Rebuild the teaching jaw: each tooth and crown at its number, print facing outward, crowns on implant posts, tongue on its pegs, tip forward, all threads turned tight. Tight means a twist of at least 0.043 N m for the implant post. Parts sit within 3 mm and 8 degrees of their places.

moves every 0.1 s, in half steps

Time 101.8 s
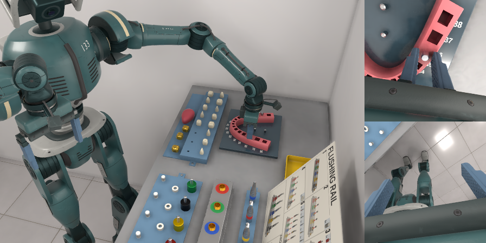C538 R422642399499600500434499425110e353599376 L558719505500600500471500404021e510640559

L490450528500488500500
L477450556501476497506
L464468587498458494500
L455488609500444493506
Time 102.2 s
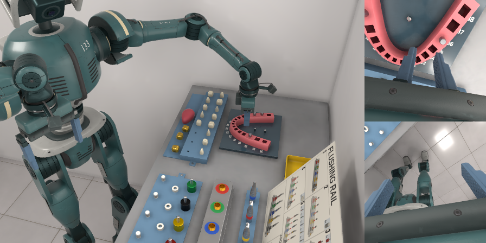C538 R422642399499600500434499425110e353599376 L553709516503600500488500401028e505635572

L452500619500432493500
L452500619502426492500
L453500618503424491500
L452500616503422491500
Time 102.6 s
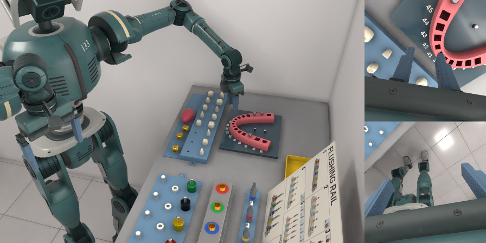C538 R422642399499600500434499425110e353599376 L543709542509600504540500408034e490628591

L452500616504422492500e430470557
L452500619507424493500e428476550
L452502619508430494500
L451506614507436496500
